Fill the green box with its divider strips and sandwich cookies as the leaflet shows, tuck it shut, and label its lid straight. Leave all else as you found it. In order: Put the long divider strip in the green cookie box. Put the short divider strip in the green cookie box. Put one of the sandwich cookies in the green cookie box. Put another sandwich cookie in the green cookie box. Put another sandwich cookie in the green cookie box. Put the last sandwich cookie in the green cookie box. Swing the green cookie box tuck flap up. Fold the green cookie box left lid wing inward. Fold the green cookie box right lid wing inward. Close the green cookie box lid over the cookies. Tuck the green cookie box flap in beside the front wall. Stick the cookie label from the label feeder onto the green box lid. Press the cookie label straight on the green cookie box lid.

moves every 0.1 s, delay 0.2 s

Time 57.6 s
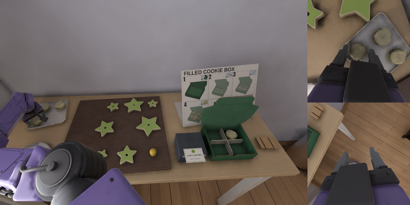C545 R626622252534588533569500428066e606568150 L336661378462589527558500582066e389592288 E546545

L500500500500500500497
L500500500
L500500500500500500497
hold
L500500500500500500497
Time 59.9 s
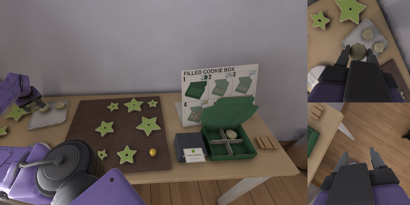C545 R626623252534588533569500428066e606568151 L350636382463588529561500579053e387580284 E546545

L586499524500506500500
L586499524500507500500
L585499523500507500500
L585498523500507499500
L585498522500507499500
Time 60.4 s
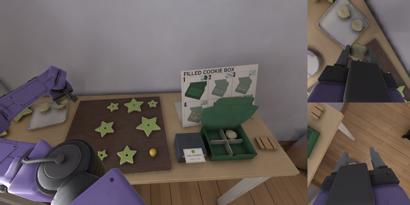C545 R626623252534588533569500428066e606568151 L390635393465588532569500573053e388577295 E546545

L586498519500507499500
L586498516500508500500
L587497510500508500500
L587497505500509500500
L588498498500510500500
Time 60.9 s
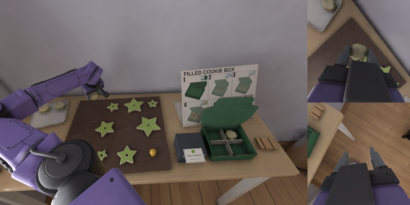C545 R626623252534588533569500428066e606568151 L424634401469588535575500566053e395576314 E546545

L587498492500511500500
L586498485500511499500
L584498480500512499500
L583498474500512499500
L582499470500513500500
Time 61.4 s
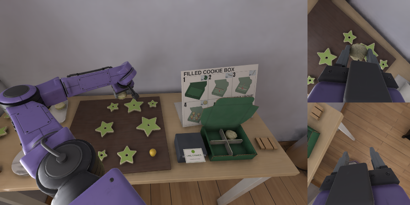C545 R626623252534588533569500428066e605568151 L465633397475588540585500553053e408576330 E546545

L581499466500512500500
L579500462500512500500e546502528
L577500458500512500500e550503525
L574500454500512499500e552503523
L571500450500511499500e555502520
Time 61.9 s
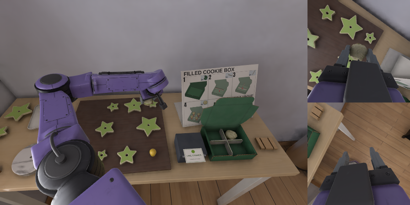C545 R626623252534588533569500428066e605568151 L497633384482588544593500538053e427576343 E546545

L568502446499511499500
L566503442499510500500
L564503441500510500500
L565504442500510500500e569502503
L567506448500510500500e573505496
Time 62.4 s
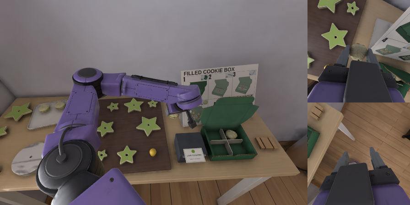C545 R626623252534588533569500428066e606568151 L530634359490588546598500521053e453576350 E546545

L572512462499509500500e572511490
L575516479500508499500e569513484
L572519497500506499500e559515481
L564519508500505499500e548516480
L549515513
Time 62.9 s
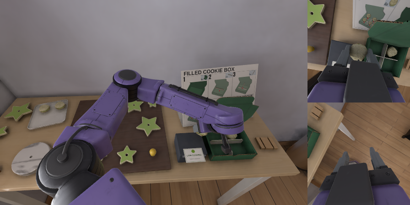C545 R626623252534588533569500428066e605568151 L560639344495588547600501509053e484580346 E546545

L534511512500503499500
L518506508
hold
hold
hold
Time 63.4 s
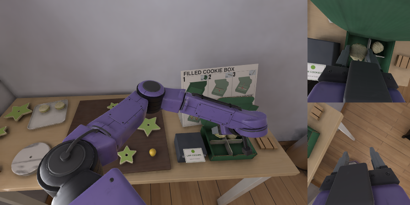C545 R626623252534588533569500428066e605568151 L575643347497588547600501505053e495584340 E546545

hold
hold
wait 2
L500500501
hold
hold
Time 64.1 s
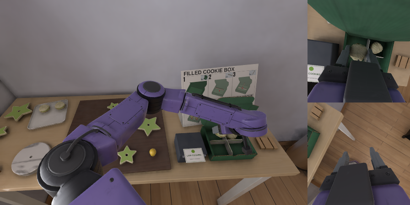C545 R626623252534588533569500428066e605568151 L575643348498588547600500505053e495584341 E546545

hold
L499508504
L499517508
L499528512
L499533513
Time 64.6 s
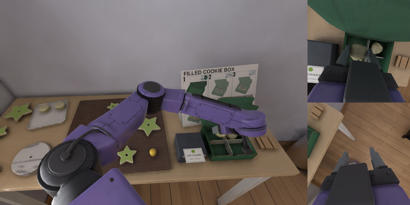C545 R626623252534588533569500428066e605568151 L575647350497588547600500505053e495585341 E546545

L499534510
L499532508
L499525504
L500518502500500499505
L500510501
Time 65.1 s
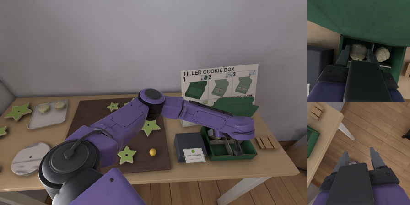C545 R626623252534588533569500428066e605568151 L574660353497588547600500505053e495592339 E546545

hold
hold
hold
hold
L500491498e499499501
L500481497
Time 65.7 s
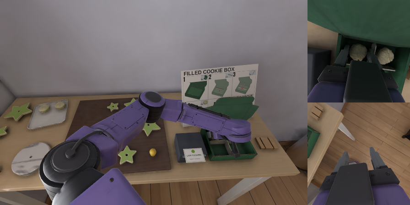C545 R626623252534588533569500428066e605568151 L574662354498588547600500505058e495593339 E546545

L500470495
L499463493
L497456485
L491452479500500501508
L473455475500498501500e483475512
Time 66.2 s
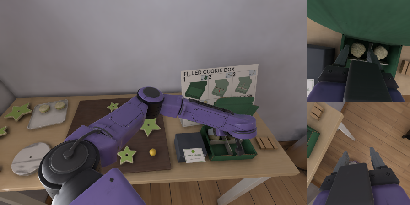C545 R626623252534588533569500428066e605568151 L574650351498588547600499505058e494587341 E546545

L453463477500497501500
L431475486499495500500
L420485500499493501500
L418492523499491501500
L424495542500490501500e426495510
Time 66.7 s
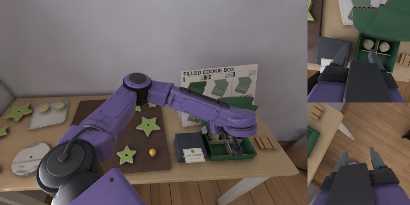C545 R626623252534588533569500428066e605568151 L551635344496588547599499510066e478578348 E546545

L430497556500490501500e424498504
L433497561500489501500e428500497
L432497561499489501500e432500491
L431497560500489501500
L427499556500489501500
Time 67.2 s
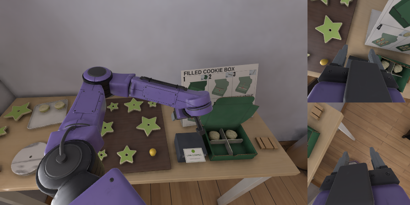C545 R626622252534588533569500428066e605568150 L520633368489589545597499525066e446577349 E546545

L425499552501488501500
L422499547500487500500
L420500543500487500500
L418500538500487500500
L416501534501487501500
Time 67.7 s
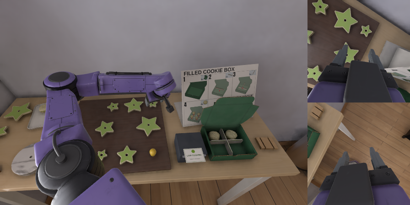C545 R626623252534588533569500428066e605568151 L491632387482589543592500540066e421576340 E546545

L415501530501487501500
L414502527500488501500
L413501525500488500500e469499469
L412502521500489500500e473498469
L411502517500489500500e477497471
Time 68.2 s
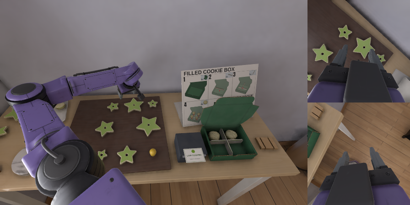C545 R626623252534588533569500428066e605568151 L454633401474589538583500556066e404577326 E546545

L411503513500489501500
L411502510501490501500
L411503507501490501500
L411503503500491500500
L410504501500491500500
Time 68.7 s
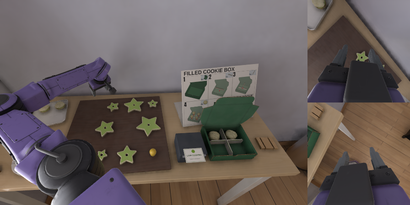C545 R626623252534588533569500428066e605568151 L412634407467588534572500570066e395576314 E546545

L410504500500492500500
L410504499501492501500
L410503499501492501500
L414505499500492501500
L428513500500493500500
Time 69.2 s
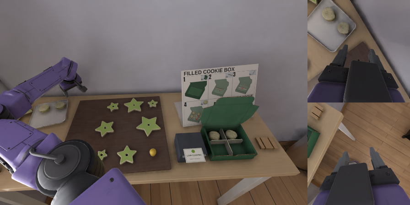C545 R626623252534588533569500428066e605568151 L376636407464588530564500577066e392578307 E546545

L447521500500495500500
L470526501501497501500
L486524501
L498516501
L501508501
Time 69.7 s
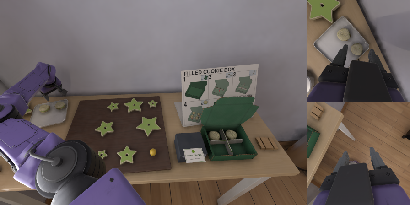C545 R626623252534588533569500428066e606568150 L354644407462588527558500582066e395581311 E546545

L501502500500500500500
hold
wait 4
L501500499
hold
hold
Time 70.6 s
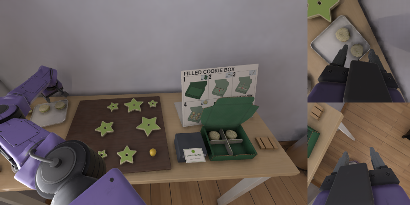C545 R626623252534588533569500428066e605568151 L354646407462588527558500582066e395582312 E546545

hold
L500508500
L499518499
L499530499
L499535499
L500533500
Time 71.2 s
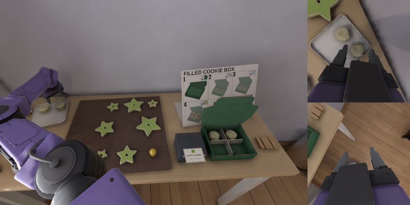C545 R626623252534588533569500428066e605568151 L354651406461588527557500582066e395583313 E546545

L500526500
L500515500
hold
hold
L500500499500500500497
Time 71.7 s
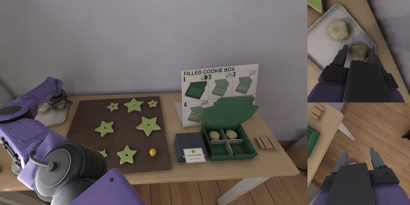C545 R626623252534588533569500428066e605568150 L354662407461588527557500582066e397586315 E546545

hold
L500500500500500500497
hold
L500500500500500500497
hold
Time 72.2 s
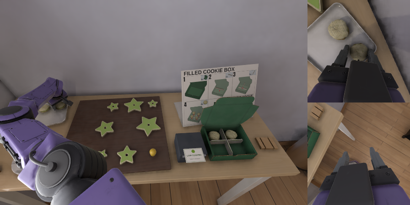C545 R626623252534588533569500428066e605568151 L354662407461588527558500582060e397586315 E546545

L500500500500500500497
hold
L500500500500500500497
hold
hold
hold
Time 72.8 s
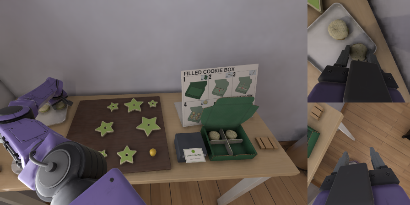C545 R626623252534588533569500428066e605568151 L354662407461588527558500582053e397586315 E546545

L500491500
L500480500
L500463500
L502451499
L510445499500501500500
L522446500500502500500
L544459501500504500500
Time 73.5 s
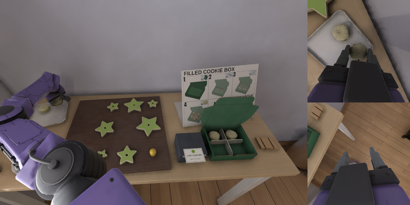C545 R626623252534588533569500428066e606568151 L354649406462588527558500582053e394582311 E546545

L564472501500506500500
L580486501500507500500
L587493501499508500500
L590497501499508500500
L591499500499509500500
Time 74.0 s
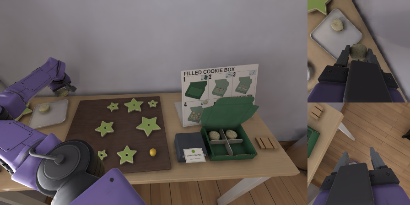C545 R626623252534588533569500428066e606568151 L381634407464588531564500577053e392577307 E546545

L590499499500508500500
L590498498500509499500
L590498496500509499500
L590498492499510499500
L589499488499510500500
